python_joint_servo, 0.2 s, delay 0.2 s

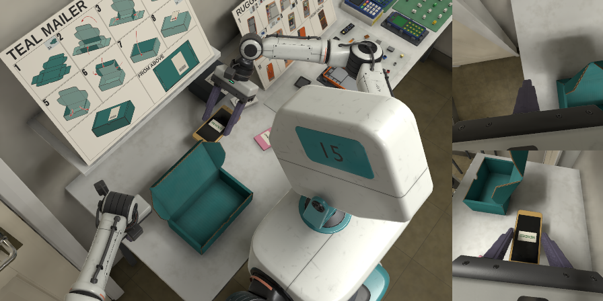R joints 77 50 -80 88 112 -71 -60, 503 -148 913, -3 58 -81, 100 4 -1, 72. L joints 122 56 -125 119 95 -71 58, 428 260 932, 14 0 -99, 1 -100 0, 0. Torso joints 345. Base. Camera -13 371 2100, 32 -35 -88, -74 -68 0
right.servo_j([1.351, 0.866, -1.393, 1.534, 1.959, -1.241, -1.039])
right.gripper.move(0.072)
left.servo_j([2.132, 0.985, -2.177, 2.079, 1.660, -1.247, 1.017])
left.gripper.move(0.000)
torso.move(0.345)
base.move(0.000, 0.000, 0.000)

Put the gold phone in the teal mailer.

right.servo_j([1.412, 1.098, -1.328, 1.856, 2.036, -1.302, -0.894])
right.gripper.move(0.068)
left.servo_j([2.135, 0.985, -2.176, 2.080, 1.661, -1.249, 1.018])
